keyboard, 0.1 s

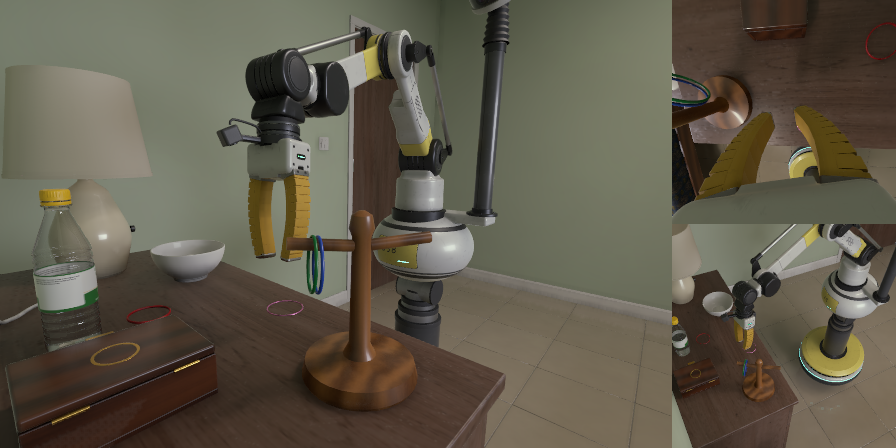R -85 138 497, 0 99 -15, -82 8 56, 32. Camera 253, 0 18 98, 100 -1 0

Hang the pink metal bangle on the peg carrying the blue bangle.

> f10 w5 i1 q4 x1
